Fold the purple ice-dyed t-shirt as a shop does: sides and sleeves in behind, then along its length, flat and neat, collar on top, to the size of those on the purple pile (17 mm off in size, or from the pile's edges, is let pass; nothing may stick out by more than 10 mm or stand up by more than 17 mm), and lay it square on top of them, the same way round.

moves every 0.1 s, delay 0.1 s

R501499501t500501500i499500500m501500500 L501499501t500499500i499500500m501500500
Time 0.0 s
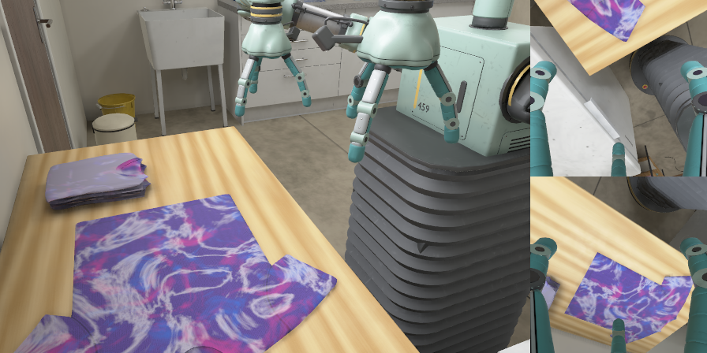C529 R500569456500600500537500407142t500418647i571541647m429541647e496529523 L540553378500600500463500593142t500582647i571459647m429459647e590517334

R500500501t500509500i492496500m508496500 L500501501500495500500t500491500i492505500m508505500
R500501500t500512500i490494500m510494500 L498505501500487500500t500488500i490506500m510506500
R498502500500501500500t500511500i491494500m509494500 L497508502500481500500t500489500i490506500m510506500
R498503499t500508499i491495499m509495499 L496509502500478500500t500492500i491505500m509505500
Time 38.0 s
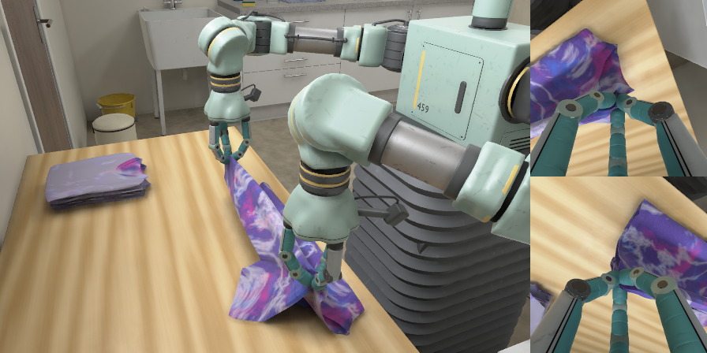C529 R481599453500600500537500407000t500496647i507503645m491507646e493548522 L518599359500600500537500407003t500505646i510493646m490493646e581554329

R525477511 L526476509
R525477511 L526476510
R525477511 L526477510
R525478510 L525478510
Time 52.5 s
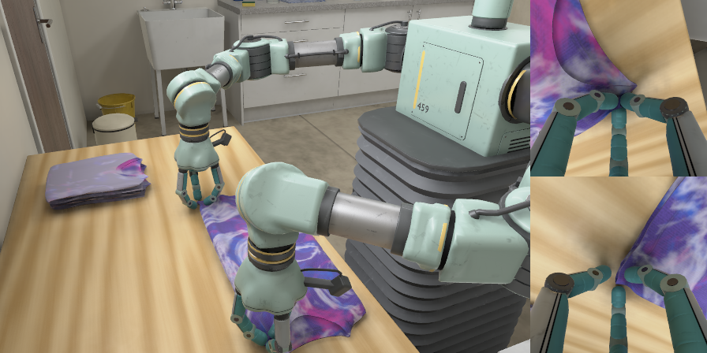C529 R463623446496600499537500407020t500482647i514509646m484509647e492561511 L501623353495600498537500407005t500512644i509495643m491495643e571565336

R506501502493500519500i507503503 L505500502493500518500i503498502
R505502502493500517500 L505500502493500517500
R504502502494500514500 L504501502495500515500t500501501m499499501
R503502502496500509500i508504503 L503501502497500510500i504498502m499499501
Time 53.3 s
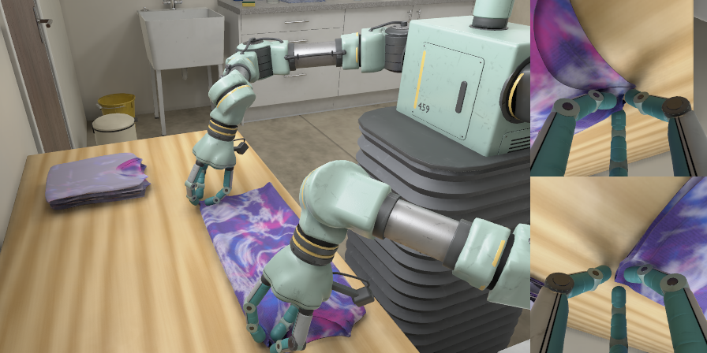C529 R464622446469594487537500407020t500482647i515508646m484509646e493565523 L502622353468594488537501407016t500518647i511493644m484491647e585572329

Li511495504
Li511495504m501501499
Li511495505
hold
Ri506504502 Li511495505
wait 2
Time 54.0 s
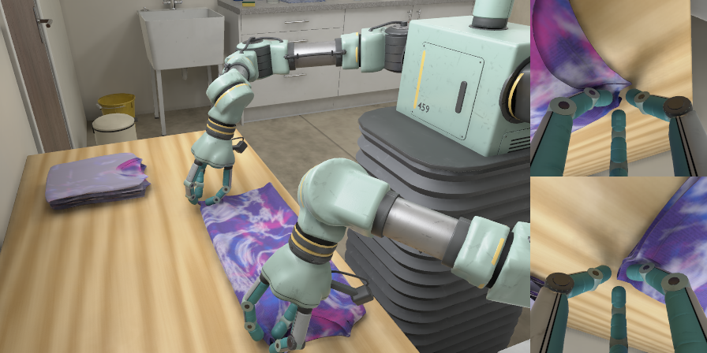C529 R464621446469594488537500407022t500482647i517510647m484509646e493564523 L502622353468594488536501407019t500518647i514491646m484491646e584571329

Ri505504502 Li511495505
Li512495505
hold
R501502501501500499500t500498500i507505502m498501500 L501503501500500498500t500502500i515493504m498499500
R499502501502500495500 L500503501502500494500
R498502500504500491500t500498500i508505502 L499502500504500490500t500502500i516493504
R496502500505500486500 L498502499506500485500
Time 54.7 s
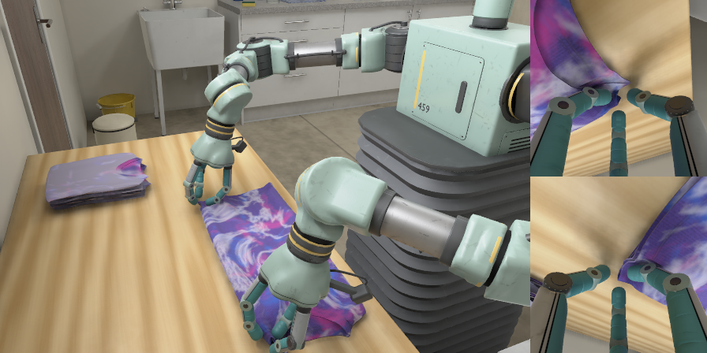C529 R464621446472595489537500407024t500480647i517511646m483510646e493564522 L502622353471595489537501407023t500520647i516490646m483490646e583571329

R495502499507500483500 L497502498506500482500i515493504
R495502499507500481500i507503502 L497502499507500481500
R496502499508500481500 L497502499507500481500
R498502499507500483500i506502502 L498502500507500482500i510496503
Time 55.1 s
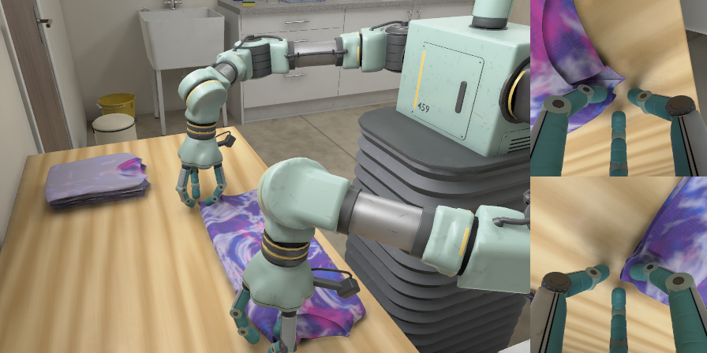C529 R462622446492600496537500407027t500479647i520512647m482510646e492561515 L501622352490599497537501407028t500521647i522488648m482490646e576567333

R499502499506500485500i505501502 L498502500505500485500i508497502
R500501500504500490500 L499500501504500489500i505498502
R501500500502500494500i502500502 Li503499501
R501500501501500497500 L501500501501500497500i500500501
